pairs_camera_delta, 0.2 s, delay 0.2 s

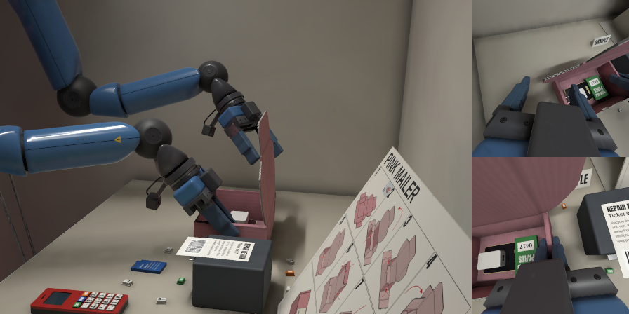R -9 136 1027, 64 76 9, -14 24 -96, 13. L 65 -7 1242, 54 81 -25, -62 17 -77, 80. Base. Camera 1233, 3 -97 -24

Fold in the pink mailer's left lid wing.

R: position x=-1 y=+8 z=+1 rotation rx=+0.0 ry=-0.1 rz=+0.4 grip=-6 | L: position x=+9 y=+11 z=-15 rotation rx=+0.0 ry=+0.3 rz=+0.1 grip=-10 | base forward=+0 left=+0 turn_left=+0.0
